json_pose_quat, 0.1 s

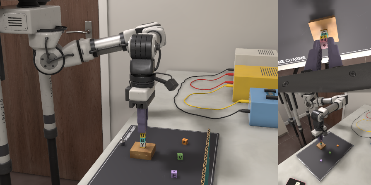R 652 -221 96, 0 0 -100, 7 -100 1, 13. Camera 926 -1118 482, -29 91 -29, 95 30 0
{"arm": {"position": [0.652, -0.221, 0.096], "rotation": [0.003, 0.999, 0.034, 0.002], "gripper": 0.013}}

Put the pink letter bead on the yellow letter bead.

{"arm": {"position": [0.652, -0.221, 0.095], "gripper": 0.030}}
